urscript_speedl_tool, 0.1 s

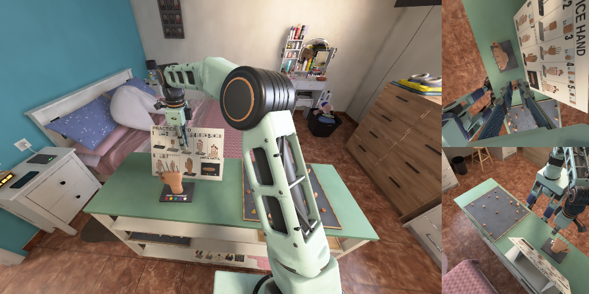R -160 415 511, 0 100 0, 6 0 100, 17. Base. Camera 1543, 0 65 76, 100 0 0

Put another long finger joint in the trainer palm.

speedl(in_tool([0.236, -0.103, -0.012, 0.05, -0.02, -0.08]), a=5)
rq_move(235)
set_base([0.000, 0.000, 0.00])
